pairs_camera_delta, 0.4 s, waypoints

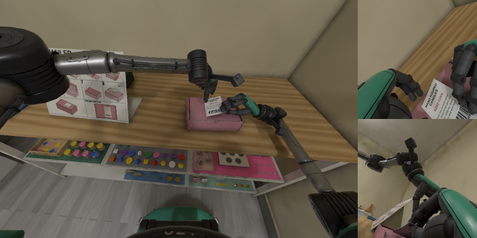R 184 -38 488, -93 21 29, -35 -73 -58, 0, tips 14 41 123, 22 50 125, 5 52 124, -10 42 56, -22 41 51. L 126 -100 508, 9 55 83, -45 77 -45, 37, tips 15 -21 125, 24 -73 125, 6 -73 125, -10 -40 66, -21 -39 60. Base. Head 0 41. Camera 441, 0 -66 -75

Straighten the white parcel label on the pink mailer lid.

R: position x=+0 y=+0 z=+0 thumb thumb_x=+3 thumb_y=+18 thumb_z=-8 index index_x=-2 index_y=-10 index_z=-5 middle middle_x=+0 middle_y=-8 middle_z=-4 ring ring_x=+0 ring_y=+0 ring_z=+1 little little_x=+0 little_y=+0 little_z=+0 | L: position x=+0 y=+16 z=+9 rotation rx=-7.2 ry=-17.5 rz=-15.5 grip=+4 thumb thumb_x=+0 thumb_y=+2 thumb_z=+0 index index_x=+0 index_y=-2 index_z=+0 middle middle_x=+0 middle_y=-2 middle_z=+0 ring ring_x=+0 ring_y=+0 ring_z=+0 little little_x=+0 little_y=+0 little_z=+0 | base forward=+0 left=+0 turn_left=+0.0 | head pan=-0.1 tilt=+0.0
